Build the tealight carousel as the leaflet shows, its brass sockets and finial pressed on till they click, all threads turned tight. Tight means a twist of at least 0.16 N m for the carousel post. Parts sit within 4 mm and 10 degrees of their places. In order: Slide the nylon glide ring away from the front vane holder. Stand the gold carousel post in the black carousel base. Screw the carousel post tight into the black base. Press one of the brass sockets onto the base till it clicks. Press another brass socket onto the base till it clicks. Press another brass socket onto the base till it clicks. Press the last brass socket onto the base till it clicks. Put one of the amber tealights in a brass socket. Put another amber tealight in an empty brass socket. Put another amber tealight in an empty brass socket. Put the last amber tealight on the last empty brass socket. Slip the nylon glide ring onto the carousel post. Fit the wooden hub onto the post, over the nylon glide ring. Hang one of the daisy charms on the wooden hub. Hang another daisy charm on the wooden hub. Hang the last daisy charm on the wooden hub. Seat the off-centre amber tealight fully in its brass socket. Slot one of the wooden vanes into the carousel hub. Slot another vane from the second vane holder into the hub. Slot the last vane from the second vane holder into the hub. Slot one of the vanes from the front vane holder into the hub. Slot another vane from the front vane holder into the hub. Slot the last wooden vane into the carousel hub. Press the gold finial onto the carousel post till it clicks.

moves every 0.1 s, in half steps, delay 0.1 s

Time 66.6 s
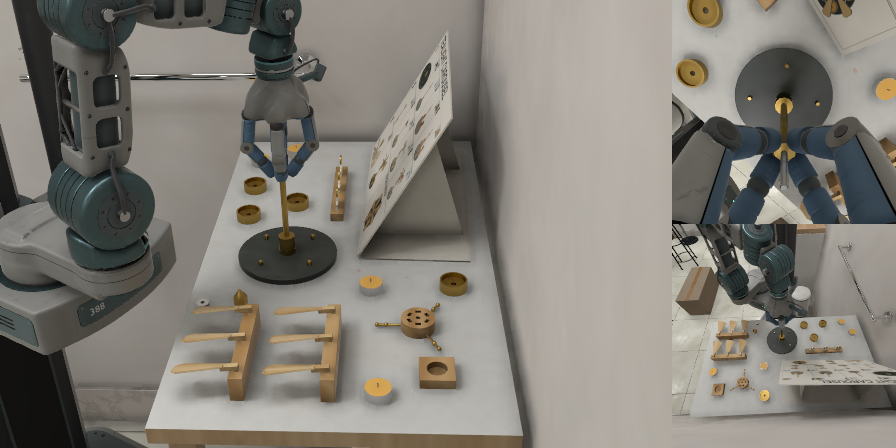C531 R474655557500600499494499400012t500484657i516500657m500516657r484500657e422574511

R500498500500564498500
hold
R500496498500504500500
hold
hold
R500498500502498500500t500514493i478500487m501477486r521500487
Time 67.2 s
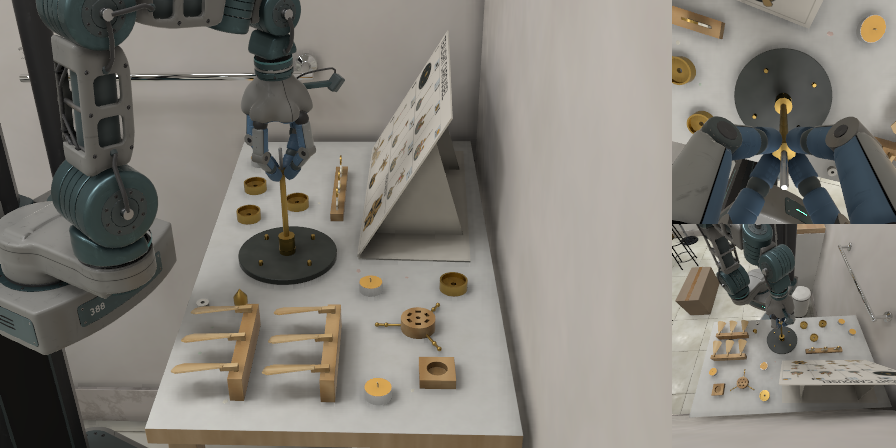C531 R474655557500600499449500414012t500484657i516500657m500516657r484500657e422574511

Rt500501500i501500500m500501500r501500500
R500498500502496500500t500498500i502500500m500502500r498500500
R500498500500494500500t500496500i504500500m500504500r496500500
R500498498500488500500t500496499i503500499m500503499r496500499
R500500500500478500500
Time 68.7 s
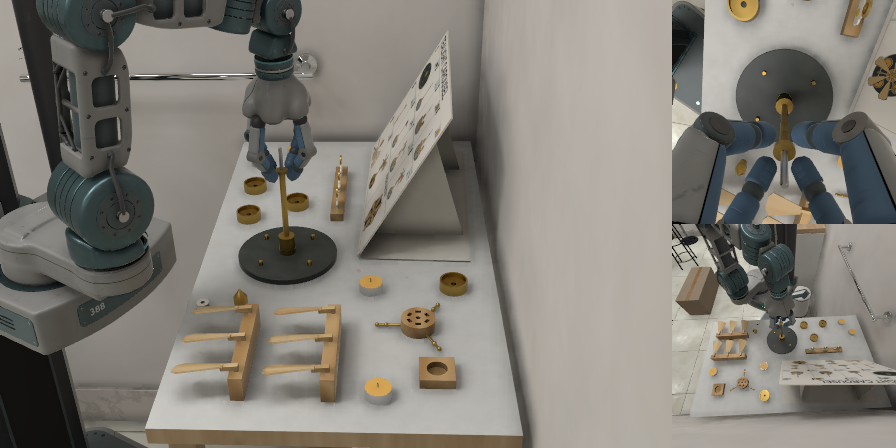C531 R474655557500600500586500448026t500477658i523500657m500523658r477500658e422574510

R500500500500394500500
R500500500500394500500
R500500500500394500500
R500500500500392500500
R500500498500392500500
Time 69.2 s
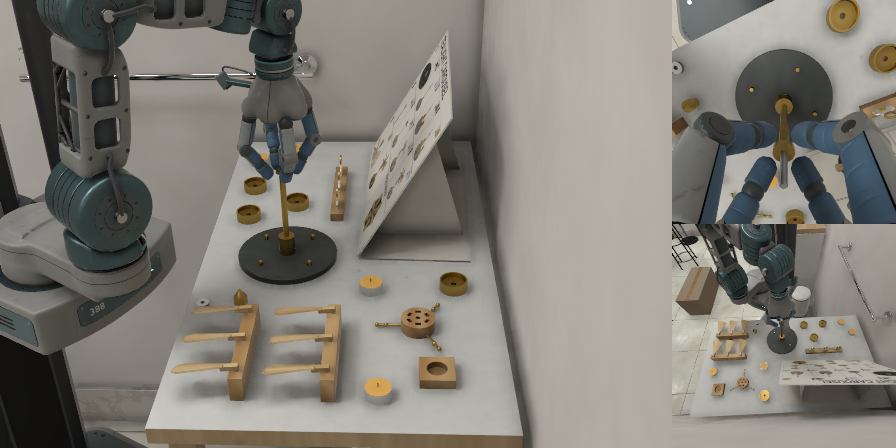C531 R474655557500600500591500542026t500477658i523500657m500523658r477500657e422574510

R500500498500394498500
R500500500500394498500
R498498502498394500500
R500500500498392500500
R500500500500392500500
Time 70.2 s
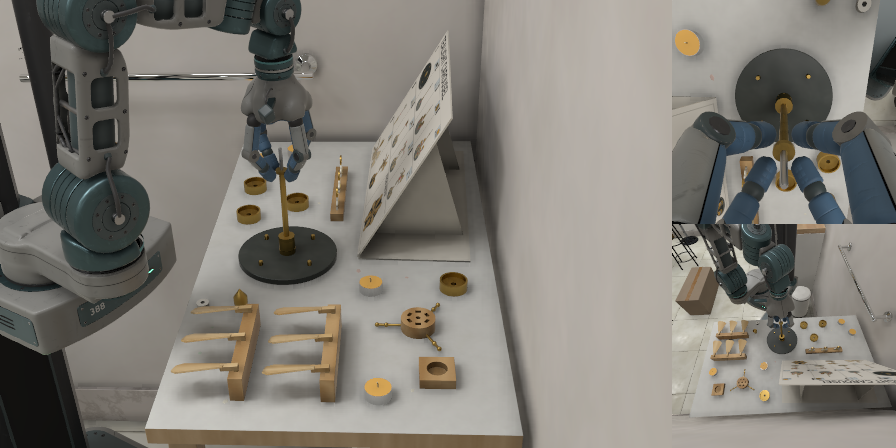C531 R474655557500600500427500569026t500477658i523500657m500523658r477500657e422574510

R500500500500392498500
R500500498500394498500
R498500498500400500500
R500500500500436500500
R500500500500476500500
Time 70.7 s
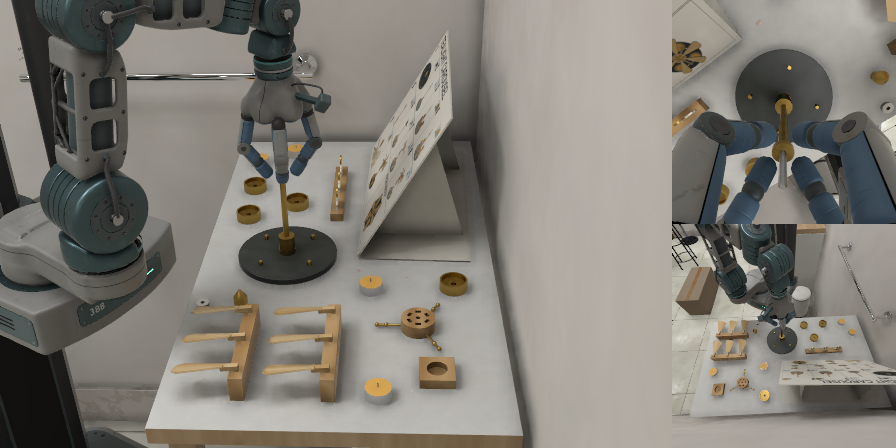C531 R474655557500600500402500480026t500477658i523500657m500523658r477500657e422574510

hold
hold
hold
R500500502500502500500t500505500i495500500m500495500r505500500
R502502502500504500500
R502502502500508500500t500505500i495500500m500495500r505500500
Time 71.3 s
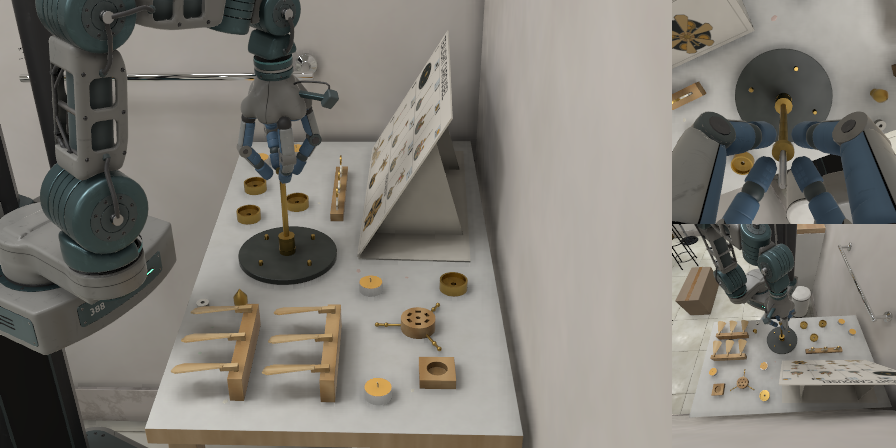C531 R474655557500600500405500470025t500478658i522500658m500522658r478500658e422574510

R500500500500508500500t500505500i495500500m500495500r505500500
R500500500500510500500t500505500i499500500m500499500r505500500
R500500500500518500500t500505497i492500496m500492496r507500496
R500500500500552500500t500515491i476500486m500476486r523500486
R498500500500586500500t500524484i463500474m500463474r535500474
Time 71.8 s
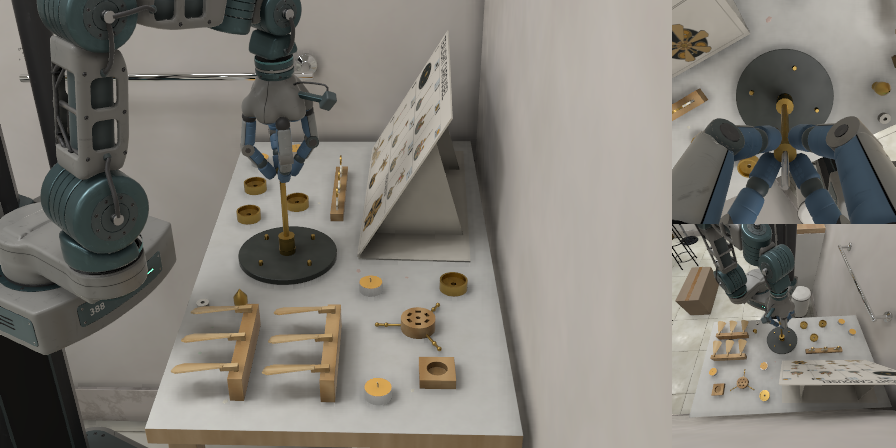C531 R474655558500600500402500480016t500484658i518500658m500519658r483500658e422574510

R498498500500604500500t500521487i468500478m500467478r531500479
R500498500500606500500t500523486i465500475m500465475r534500476e502506498
R500498500500606500500t500525483i462500471m500462471r537500472
R498498500500608500500t500526482i460500469m500460469r538500470
R500498502500608500500
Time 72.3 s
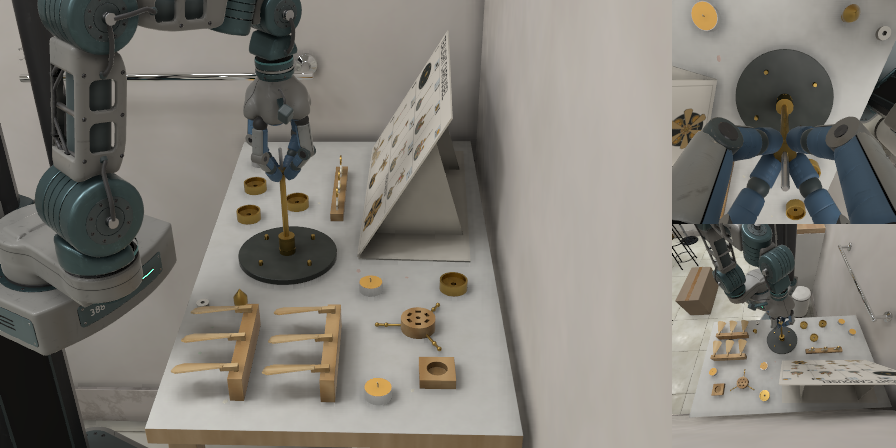C531 R474656557500600500422500562013t500485657i516500657m500517657r484500657e422575510

R500498502500606500500t500525483
R500498502502606500500
R500498502500608500500
R500498502500608500500
R500498502500606500500
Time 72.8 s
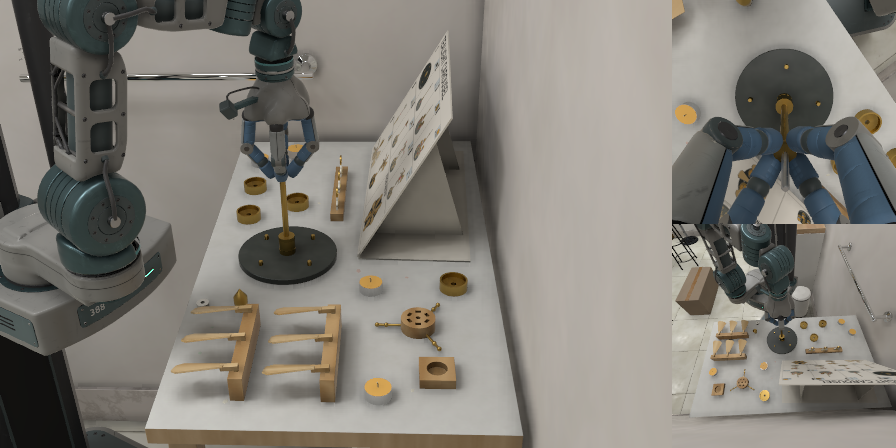C531 R474656557500600500508500600013t500485656i516500657m500517657r484500657e422575510

R500496502500606500500
R500496502500608500500
R500498502500608500500
R502496502500606498500
R502496502500606500500
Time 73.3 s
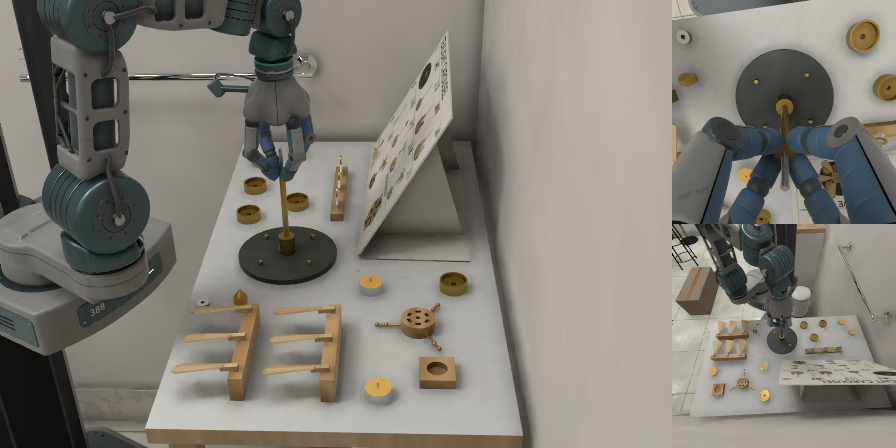C531 R474656557500600500587500549013t500485656i516500657m500517657r484500657e422574510

R502496502500608500500
R502496502500608500500
R502496500500608500500
R502496500500608498500
R502496500500608498500
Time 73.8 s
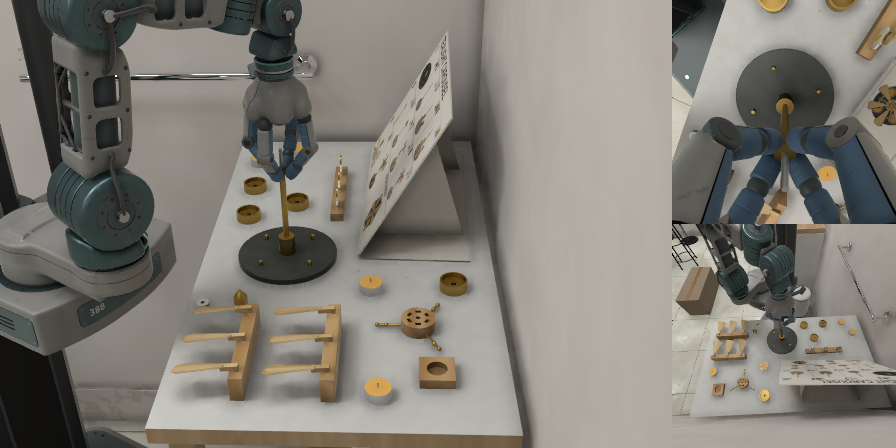C531 R474656557499600500590500456013t500485656i516500657m500517657r484500657e422574511

R502496500502608500500
R502496500502606500500
R502496500500606500500e502502496
R502496500500608500500
R500496498500610500500
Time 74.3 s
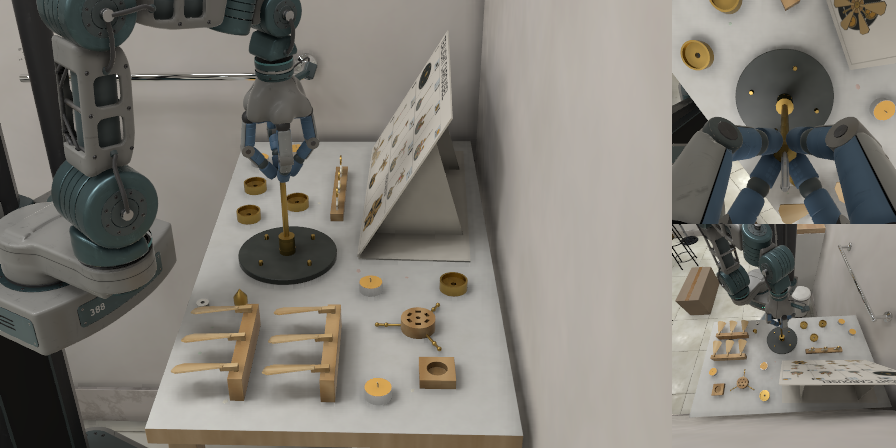C531 R474656558500600500515500401013t500485656i516500657m500517657r484500657e422574511

R500500500500486500500
hold
Rt500523485i463501471r540501469
hold
hold
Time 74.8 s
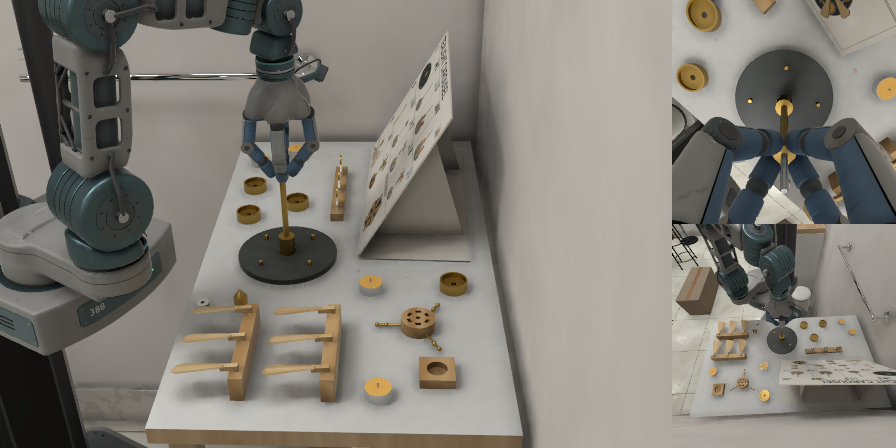C531 R474656558500600500502500400012t500486655i514500656m500518657r483500657e422574511

Rt500519489i469501478m500466476r534501477
Rt500507496i487500493m500486493r514500493
Rt500499500i501500500m500501500r499500500
Rt500497500i503500500m500503500r497500500
Rt500495500i504500500m500505500r495500500
Rt500483500i517500499m500515499r484500499
Rt500475501i526500500m500519500r480500500
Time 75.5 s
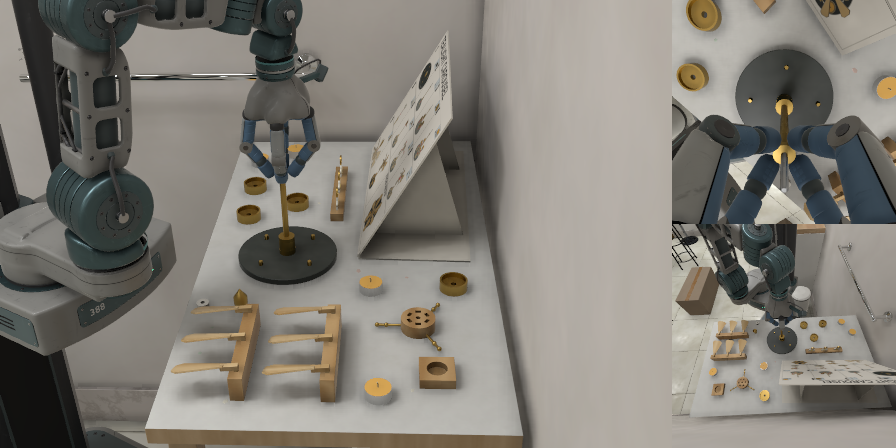C531 R474656558500600500502500400019t500482656i518500657m500521658r480500657e422574511

Rt500482501i519500500r484500500
Rm500508500
Rt500499501i502500500m500503500
R500496500
R500470500
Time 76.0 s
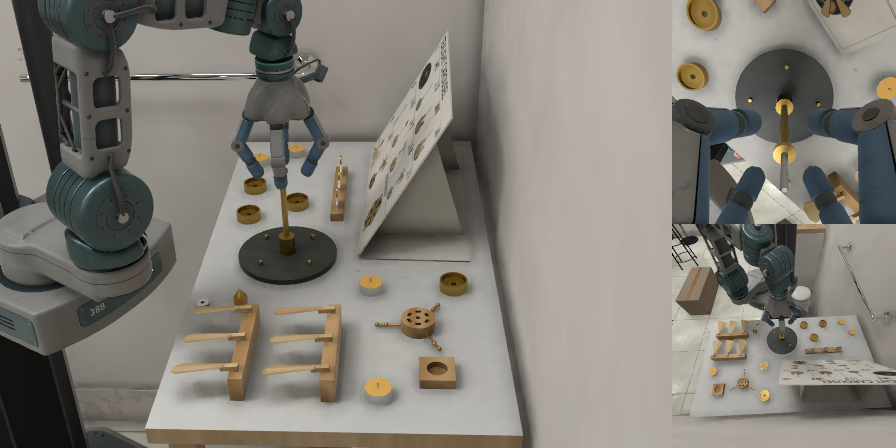C531 R474656558500600500502500400059t500461657i540500657m500539658r461500657e422574511

R500440500
R496432502
R492444506
R476464522500498500500
R455484541500494500500
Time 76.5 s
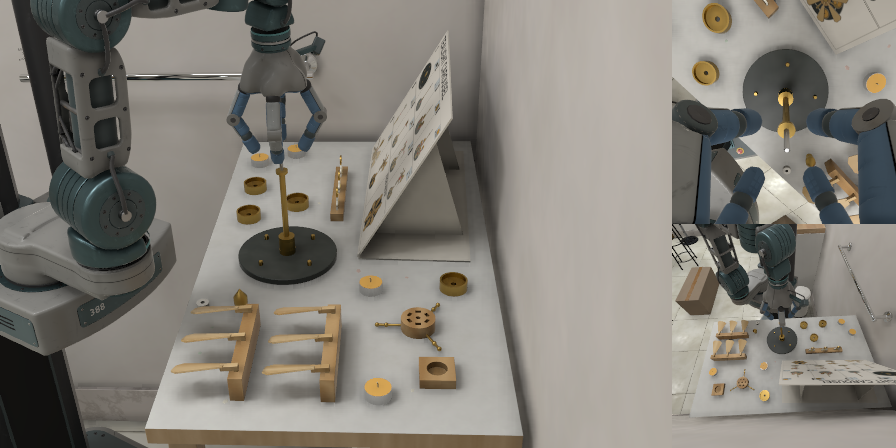C531 R474643558500600500502500400059t500461658i540500657m500539658r461500657e420574509

R445514563500486500500
R449542575500478500500
R461566575500472500500
R471580569500472502500
R477590562498474504500
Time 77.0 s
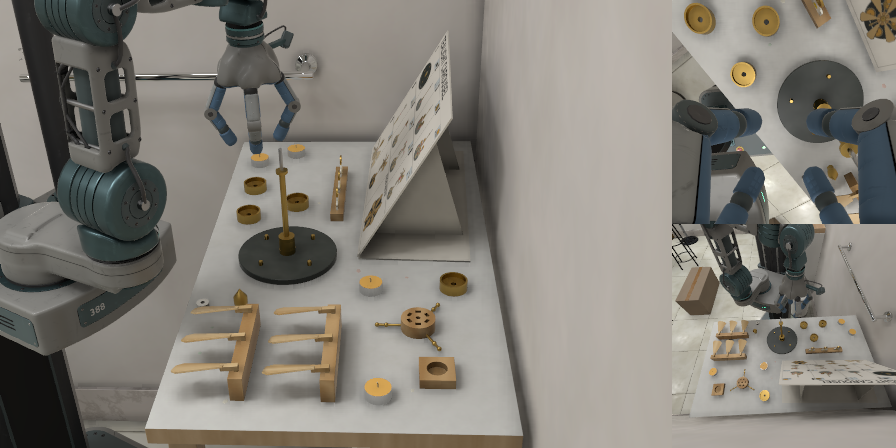C531 R462649574501600500517500401059t500461658i540500657m500539658r461500657e422574514

R481596556494476504500
R481600550494484504500
R481600544496494502500
R483586534
R486566522500500500500
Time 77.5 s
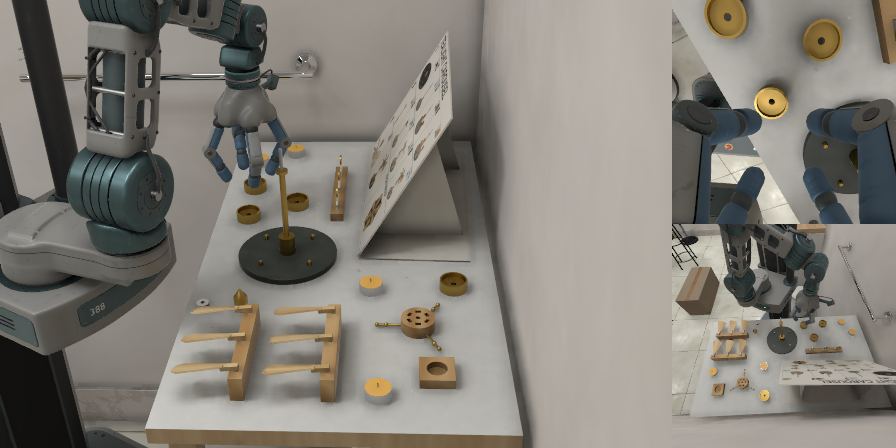C531 R456674588498600495533496406059t500461658i540500657m500539658r461500657e430577533

R490536512
hold
hold
R500500498
hold
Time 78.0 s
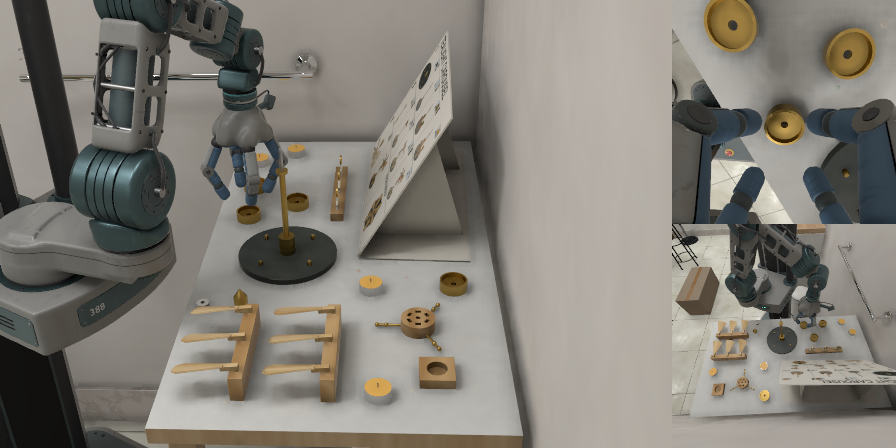C531 R454683591498600494533496406059t500461658i540500657m500539658r461500657e431579539

R500514500
R502538500
R502554500500502502500
R502552500
R500536500
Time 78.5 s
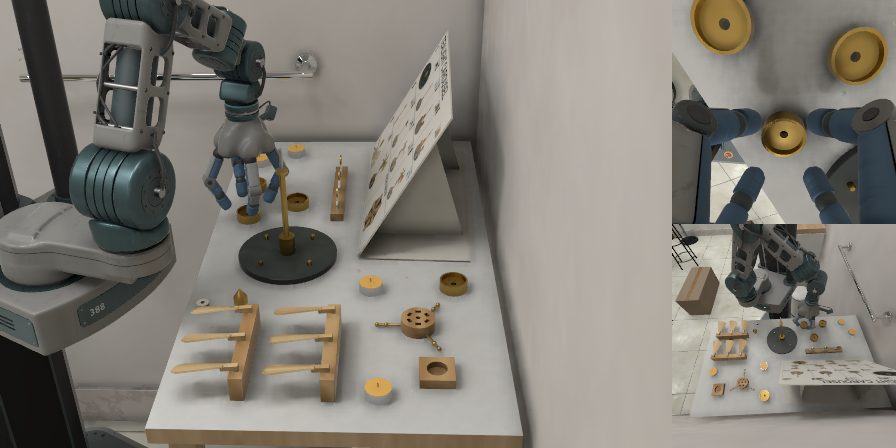C531 R454690591497600494532495405059t500461658i540500657m500539658r461500657e433580543

R500516500e502512500
Re498506494
hold
R500500500
Rt500505500i496500501m500495500r505500500
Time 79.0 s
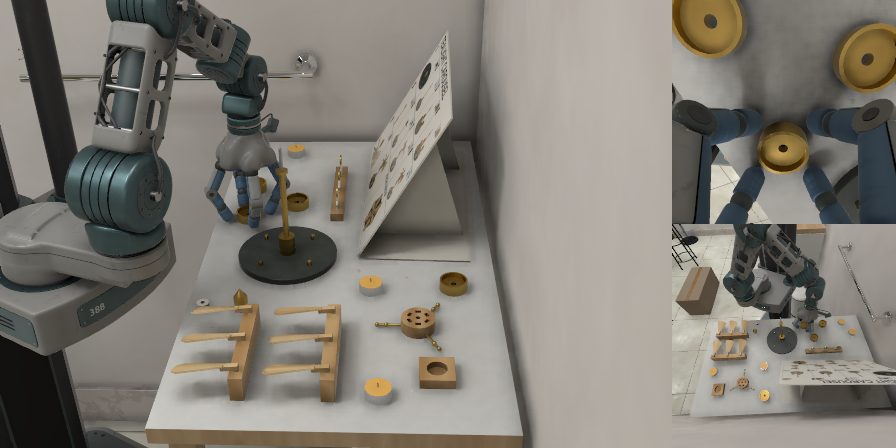C531 R454694591497600495532496405059t500461658i540500657m500539658r461500657e434583544

Rt500505500
Rt500505500i496500500m500495500r505500500
Rt500505500i495500500m500495500r505500500
Rt500505500i494500500m500495500r505500500
Rt500505500m500495500r505500500
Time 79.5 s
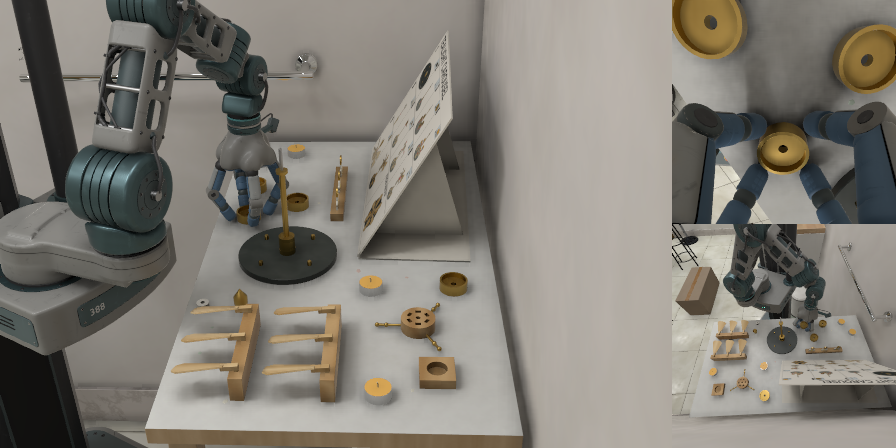C531 R454694591497600495532496405048t500467658i536500658m500534658r466500657e434582544

Rt500506500i495500500m500495500r505500500
Rt500500499i495500500m500499500r501500500
Rt500502499i499500499m500498499
Rt500512495i484500493m500482493r516500493
Rt500523490i469500484m500467483r533500483
Rt500530483i458500473m500456472r544500472
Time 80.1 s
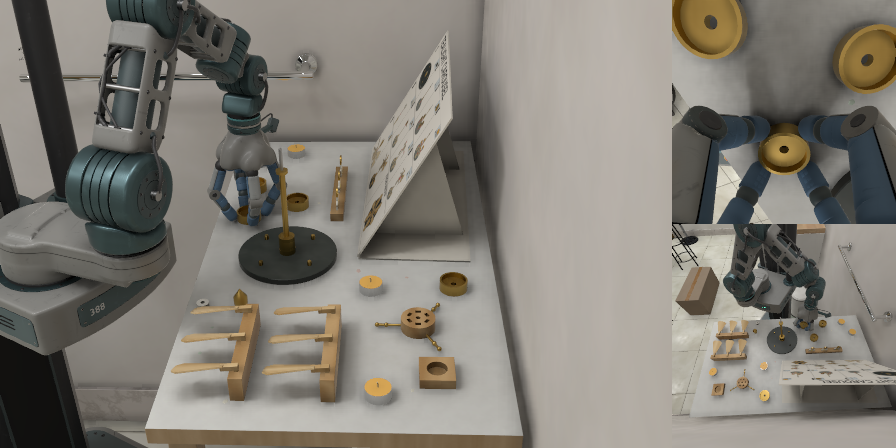C531 R454694591497600495532496405041t500471657i530500657m500531658r470500658e434583544

Rt500528485i461500476m500459474r540500475
Rt500524488i465500480m500462478r536500479
Rt500526486i461500476m500459474r539500475
R500498500t500528485i460500474m500457472r541500473
R500496500
R500478500
